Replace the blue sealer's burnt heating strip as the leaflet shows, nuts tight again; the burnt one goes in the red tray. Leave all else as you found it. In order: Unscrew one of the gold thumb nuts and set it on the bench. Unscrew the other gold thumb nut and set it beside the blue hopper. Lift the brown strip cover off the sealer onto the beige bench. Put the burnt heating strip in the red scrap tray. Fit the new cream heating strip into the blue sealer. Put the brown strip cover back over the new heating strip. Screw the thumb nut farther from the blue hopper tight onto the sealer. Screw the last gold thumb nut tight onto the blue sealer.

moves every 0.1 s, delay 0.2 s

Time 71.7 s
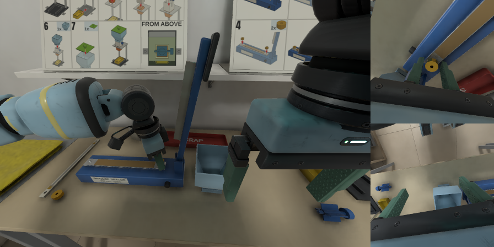C532 R534546275501600500400501500110e608511275 L483587320512599499469505595036e406532288

L500500500507552500500
L500500500507552501500
L499501500507551501500e500505501
L500500500507551500500
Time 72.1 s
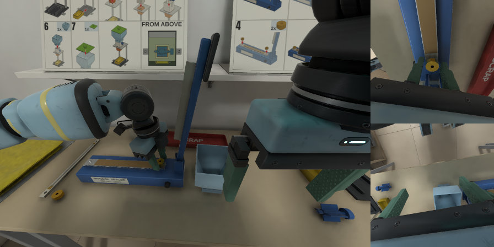C532 R534547275501600500400501500110e608511275 L483587320513599499546495588036e406535288

L500500500506552500500e499503500
L500500500506552500500
L500500500507551500500
L500500500507551500500e499504500
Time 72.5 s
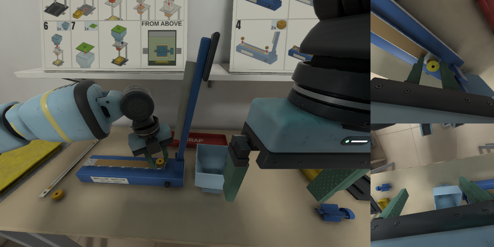C532 R534546275501600500400501500110e608511275 L483587320512599499595489528036e406536289

L500500500506548500500
L500500500504530500500
hold
L500500500500501500500
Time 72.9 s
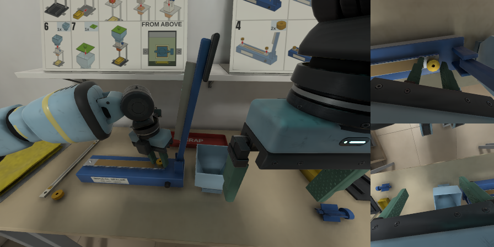C532 R534547275501600500400501500110e608511275 L483587320512599499588489453036e406539289

L500500500500500500464
hold
hold
hold
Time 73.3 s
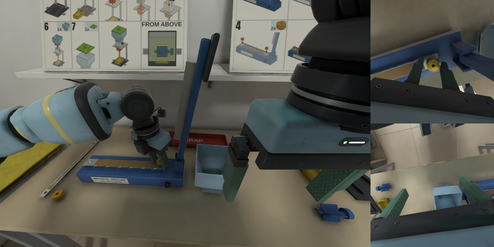C532 R534547275501600500400501500110e608511275 L483587320512599499583490445035e406539289

hold
hold
L499500500497478500500
L499500500494456500500e499495499
L499500500493448499500
